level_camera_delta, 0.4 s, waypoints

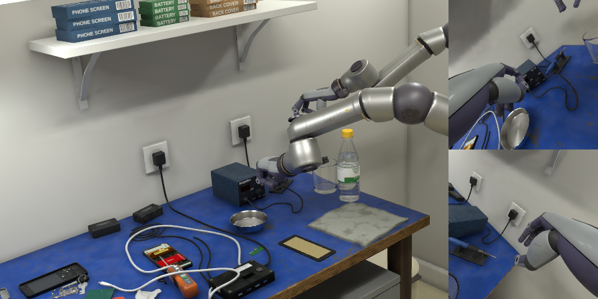R 209 604 1920, -35 93 4, -82 -33 47, 30, tips 17 28 137, 25 75 138, 6 75 138, -11 31 88. L 69 692 1603, -19 93 31, 49 36 -79, 0, tips 36 -86 103, 29 -124 133, 6 -27 84, -11 -25 77. Camera 780, -3 33 94, 100 9 0

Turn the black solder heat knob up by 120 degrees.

R500500500500500500501t500500500i500501500m500500500r500499499 L488550545501503501500t500500500i500500500m500500500r500500500
